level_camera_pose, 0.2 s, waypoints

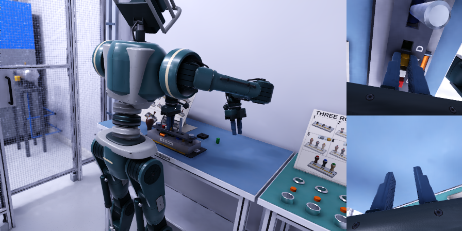R 367 439 1177, 18 95 -25, 83 -1 55, 30. L 19 455 1221, 1 100 -3, -64 -1 -77, 13. Base. Camera 540, 2 30 95, 100 -8 0
R592610544518595475583499555030 L505614555501600497436499423013 B500500500

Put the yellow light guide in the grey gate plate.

L505614555501600497436498423000
